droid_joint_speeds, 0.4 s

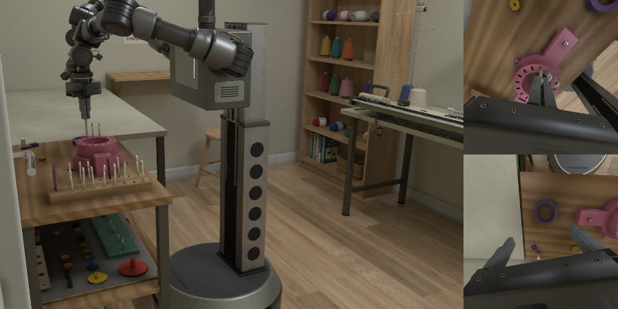R joints 130 44 -126 119 -71 21 146, 458 -329 219, 0 0 -100, -24 97 0, 110. L joints 112 -9 -110 84 -69 25 -65, 495 -53 175, 0 0 -100, -93 -35 0, 3. Torso joints 682. Base. Camera 807 1631 531, -45 -85 -29, -88 47 2

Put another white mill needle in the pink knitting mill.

[0.00, 0.00, 0.00, 0.00, 0.00, 0.00, 0.00, 0.00, -0.11, -0.01, -0.06, 0.00, 0.05, -0.11, 0.01, 1.00, 0.000, 0.000, 0.000, 0.000]
